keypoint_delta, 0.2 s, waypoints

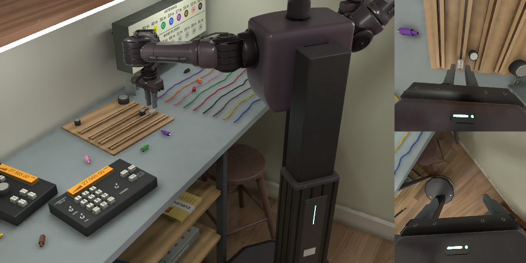R 587 709 1844, 0 100 0, 95 0 31, 110. L -212 976 1777, 0 100 0, -77 0 64, 23. Base. Camera 1038, -1 53 85, 100 3 0

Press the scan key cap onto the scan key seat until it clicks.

R500500500 L500502499500499501500500501 B500500500
